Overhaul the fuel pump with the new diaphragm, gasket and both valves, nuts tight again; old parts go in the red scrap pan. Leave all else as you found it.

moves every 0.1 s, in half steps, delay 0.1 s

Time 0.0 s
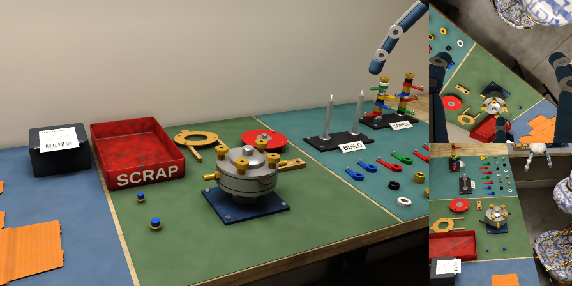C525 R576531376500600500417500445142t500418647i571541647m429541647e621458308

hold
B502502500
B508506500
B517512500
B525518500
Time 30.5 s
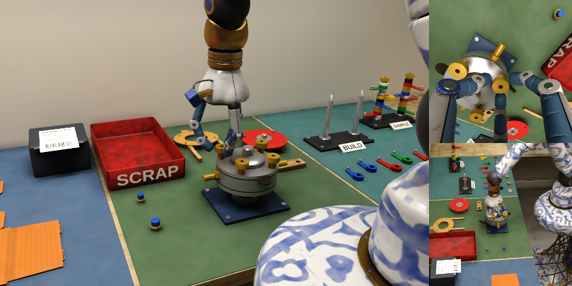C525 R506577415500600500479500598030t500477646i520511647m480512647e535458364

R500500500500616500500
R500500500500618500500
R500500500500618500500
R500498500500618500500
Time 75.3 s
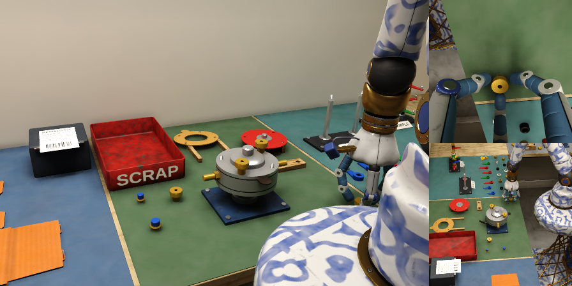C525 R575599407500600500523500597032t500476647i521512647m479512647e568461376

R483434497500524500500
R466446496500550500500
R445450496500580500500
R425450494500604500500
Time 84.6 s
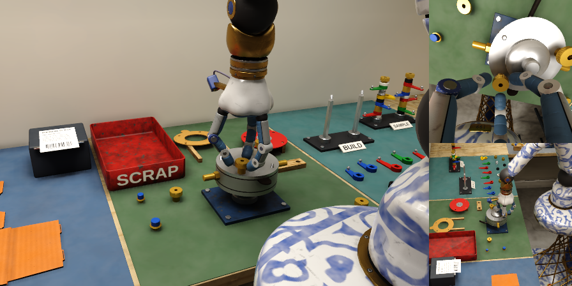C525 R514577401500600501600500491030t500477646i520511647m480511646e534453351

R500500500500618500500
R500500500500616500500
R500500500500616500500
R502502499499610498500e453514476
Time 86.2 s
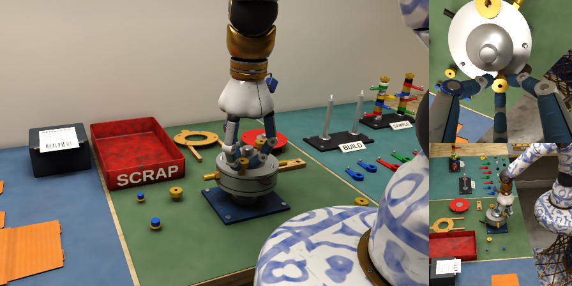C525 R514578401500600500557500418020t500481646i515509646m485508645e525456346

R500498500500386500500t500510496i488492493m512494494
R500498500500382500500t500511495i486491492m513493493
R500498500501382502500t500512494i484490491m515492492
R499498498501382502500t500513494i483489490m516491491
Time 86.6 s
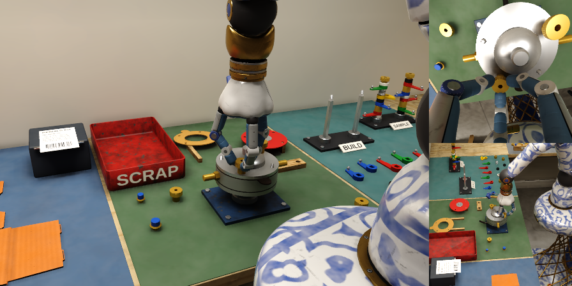C525 R514578402500600501600500490019t500482645i515509646m485508645e531454350

R499498498500380500500
R500498500500380500500
R500498500498382501500
R499498498498382501500
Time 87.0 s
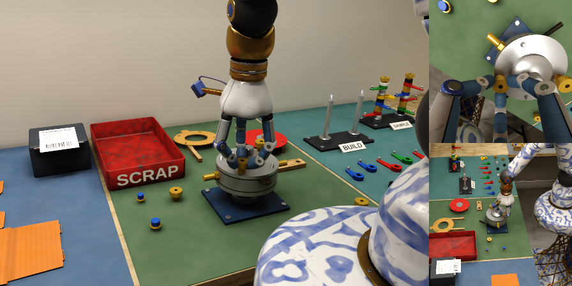C525 R514578402500600501577499564019t500483645i515509646m485508645e534453352

R499498498500382500500
R499498498500380500500
R499498498500380500500
R499498498500382500500
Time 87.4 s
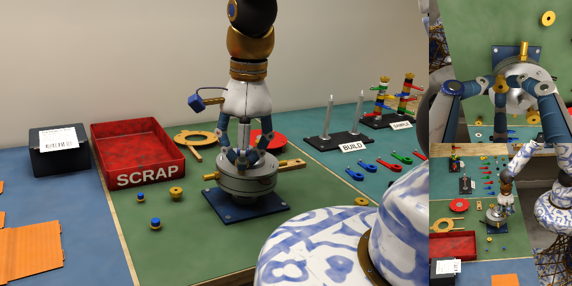C525 R514578402500600501488499599018t500483645i514510646m485508645e539453355

R501498497500382500500
R501498497500380500500
R502498499500382500500i485488490m518492490
R501498497499382498500
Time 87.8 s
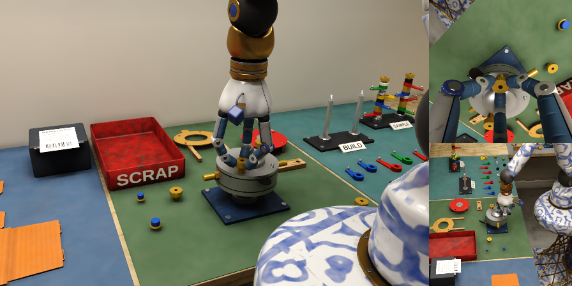C525 R514578402500600501415499553018t500483645i514510646m485508646e543452357

R501498497499382498500
R501498497498382501500
R501498497498382501500
R502498499500380500500
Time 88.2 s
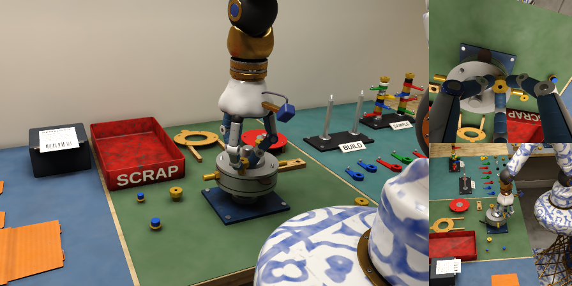C525 R514578401499600500406499467018t500482646i514509645m485508646e546453359

R501498497500382500500
R501498497500382500500
R502498499500382500500
R502498499500382500500
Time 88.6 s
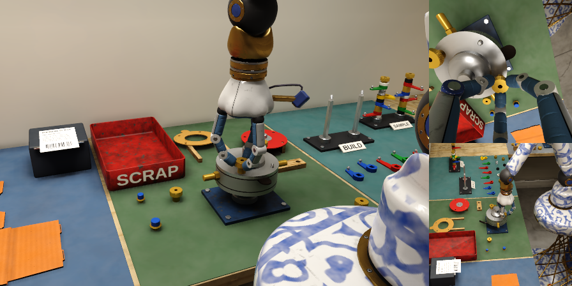C525 R514578401499600500455500410018t500482646i514509645m485508645e549453361

R502498499500380500500
R502498499500380500500
R502498499500382500500e530506521
R502498499500390500500e545512533
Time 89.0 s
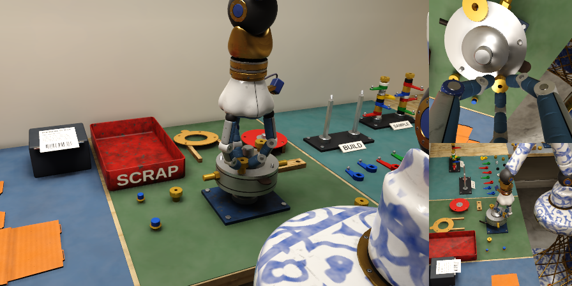C525 R514578401500600500552500414018t500482646i515508646m486508645e555454365

R500498500500430500500m516492491
hold
hold
Rt500509496i490492494m510496495
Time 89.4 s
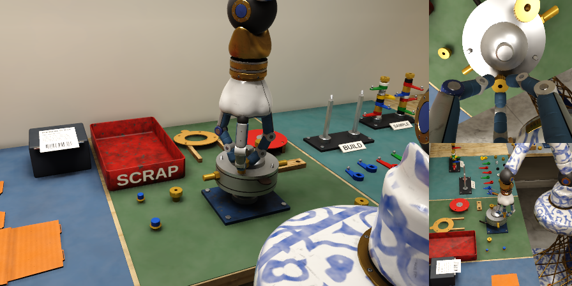C525 R514578401500600500575500434018t500482646i515508646m486508645e559455368

hold
R500498500500500500500m510495495
R500498500500502500500t500504498i494496497m505497498
R500498500500508500500t500499500i499500500m500499500e508502502
R500498500500520500500i501500500m499500500e510504505
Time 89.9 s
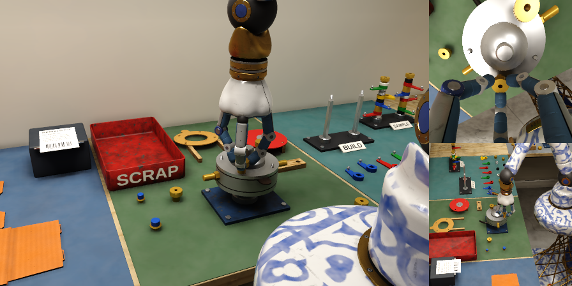C525 R514578401500600500575500434019t500482646i516509646m485509646e559455368

R500498500500534500500t500499500i501501500m499501500
R500498500500560500500t500498500i501501500m498501500
R500498500500590500500
R500498500500610500500i501501499m499500499
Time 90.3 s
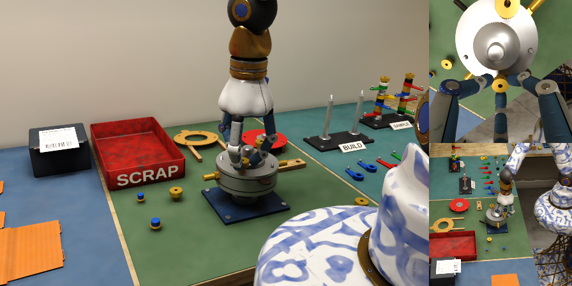C525 R514577401500600500554500416024t500479646i518510646m484510646e559455368

R500498500500616500500m499500500
R499500498500616500500t500499500i502501500m498501500
R500500500500618500500
R500498500500618500500m498501501
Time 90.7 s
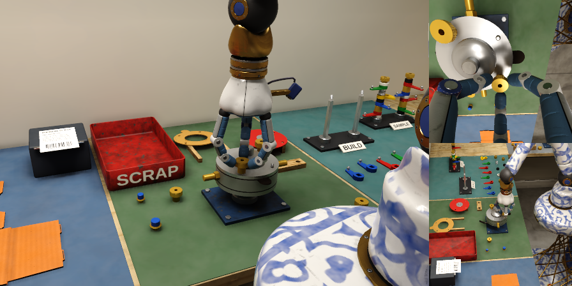C525 R514577401499600500462500407027t500478646i519510646m482511646e553453363

R500498500500618500500i501501501
R500500500500616500500t500499501
R500500500500618500500m499500500
R500500500499618498500t500499500
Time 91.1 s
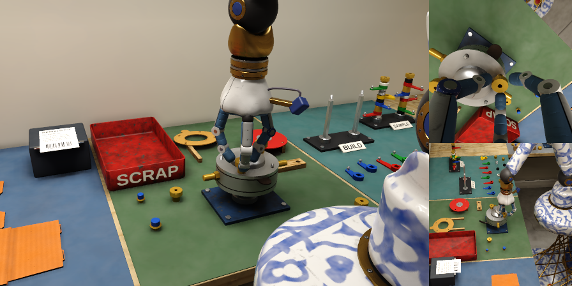C525 R514577401499600501404499470030t500477647i520511647m480511647e549453360

R500500500499616498500
R500500500500616500500
R500500500500616500500
R502500499500618500500
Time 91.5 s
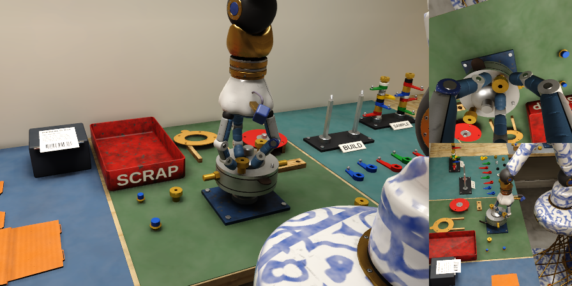C525 R514577401500600500416500555031t500476646i520512647m480511647e545452358

R500500500500618500500
R500498500500618500500
R500498500500618500500
R500500500500616500500
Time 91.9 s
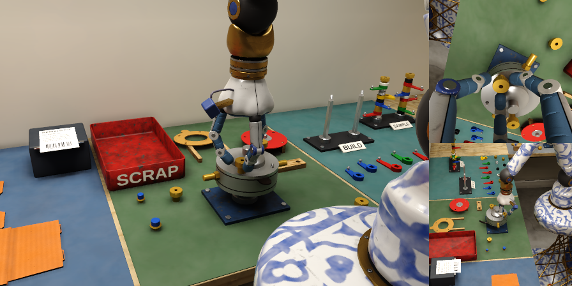C525 R514577401500600500490500599031t500476646i520512647m480511647e542452356

R500500500500616500500
R500500500500616500500
R500500500500618500500
R500500500502618499500
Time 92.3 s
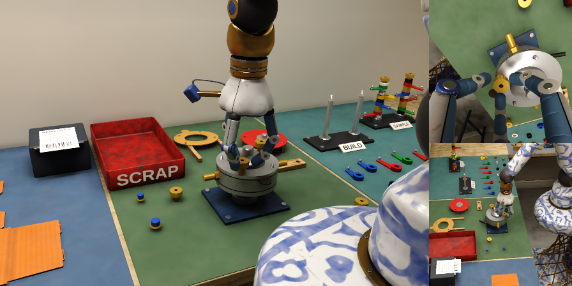C525 R514577401500600500570500572031t500476646i520512647m480511647e539452354

R500500500502618499500
R502500499500618500500
R502498499500616500500
R500498500500616500500
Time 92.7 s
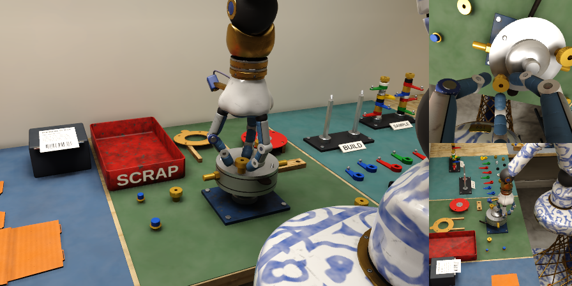C525 R514577401500600501600500502031t500476646i520512647m480511647e536453352

R498500501500616500500
R500502500500618500500
R502502499499618498500e457510478
R500500500500592500500e449514473
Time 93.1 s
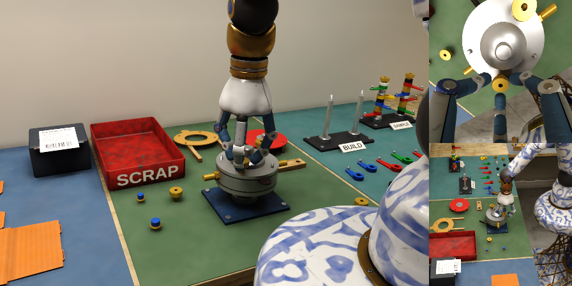C525 R515577401500600500556500417031t500476646i520512647m480511647e529454348

R497500499500542500500
R500500500500510500500
hold
hold
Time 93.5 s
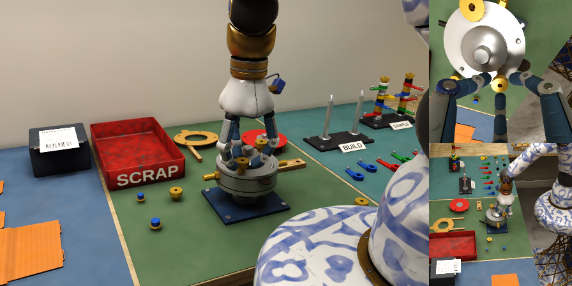C525 R514577401500600500529500404031t500476646i520512647m480511647e525455346

R500502500500494500500t500504500i495497500m504498500
R500504500500492500500e492504498
R500502500500490500500t500504500i495497500m504498500e490504495
R499500498500486500500t500504500m504498500e493502497
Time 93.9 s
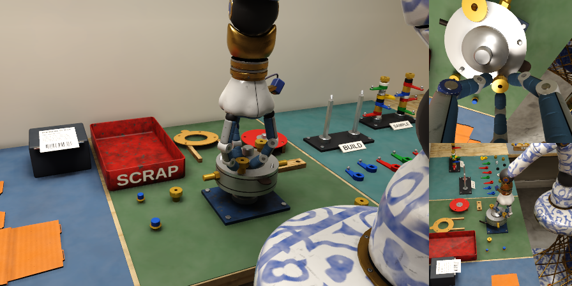C525 R514578401500600501533501405024t500480646i517510647m483510647e524456346

R500500500500484500500t500502499i496498498m503499499
R500500500500476500500t500505497i491495495m507496496
R500500500500440500500t500508496i488492493m511494494
R500500500500402500500t500510496i487491493m512494494
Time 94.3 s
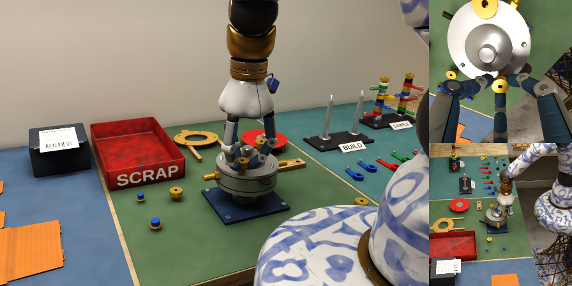C525 R514578401500600501549500413020t500481646i515509647m485508646e525455347

R500498500500386500500t500510496i486491493m512494494
R500498500500382500500t500511495i485490491m514493492
R500498500500382500500t500513494i483489489m515492491
R499498498501382502500i482488489m516491491
